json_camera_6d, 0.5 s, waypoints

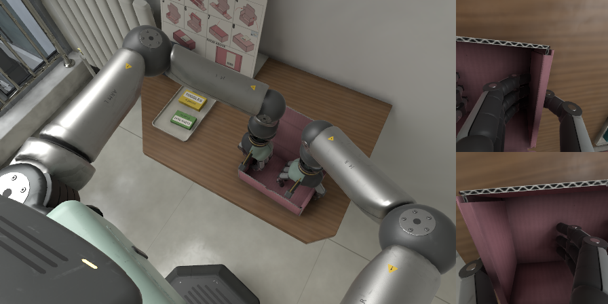R 218 104 943, 4 45 89, -81 -50 29, 85, tips 0 -54 145, 23 48 147, 0 49 147, -23 50 146. L 78 20 986, -5 40 92, -82 -55 19, 4, tips 0 12 143, 23 -9 144, 0 -9 145, -23 -10 145. Base. Camera 913, -6 -47 -88
{"right": {"position": [0.218, 0.104, 0.943], "rotation": [-0.581, 0.735, -0.350, -0.813, -0.503, 0.292], "gripper": 0.085, "thumb": [0.000, -0.054, 0.145], "index": [0.023, 0.048, 0.147], "middle": [0.000, 0.049, 0.147], "ring": [-0.023, 0.050, 0.146]}, "left": {"position": [0.078, 0.020, 0.986], "rotation": [-0.576, 0.738, -0.351, -0.816, -0.545, 0.194], "gripper": 0.004, "thumb": [0.000, 0.012, 0.143], "index": [0.023, -0.009, 0.144], "middle": [0.000, -0.009, 0.145], "ring": [-0.023, -0.010, 0.145]}, "base": [0.000, 0.000, 0.000]}

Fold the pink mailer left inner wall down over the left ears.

{"right": {"position": [0.212, 0.099, 0.953], "rotation": [-0.580, 0.737, -0.348, -0.813, -0.492, 0.312], "gripper": 0.088, "thumb": [0.000, -0.049, 0.145], "index": [0.023, 0.048, 0.147], "middle": [0.000, 0.055, 0.147], "ring": [-0.023, 0.050, 0.146]}, "left": {"position": [0.069, 0.013, 0.998], "rotation": [-0.574, 0.738, -0.354, -0.817, -0.548, 0.182], "gripper": 0.000, "thumb": [0.000, -0.014, 0.129], "index": [0.023, 0.001, 0.141], "middle": [0.000, 0.001, 0.141], "ring": [-0.023, 0.001, 0.141]}, "base": [0.000, 0.001, 0.000]}
